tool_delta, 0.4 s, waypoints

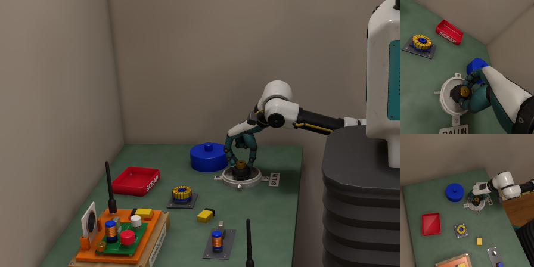R 65 772 1678, -1 100 -1, -84 0 54, 34, tips 15 22 124, 24 71 125, 6 71 126, -10 40 66, -21 39 59. Base. Camera 827, -2 38 93, 100 6 0

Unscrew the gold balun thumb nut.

R502501501500499600500t500499500i500500500m500500500r500500500l500500500 B500500500
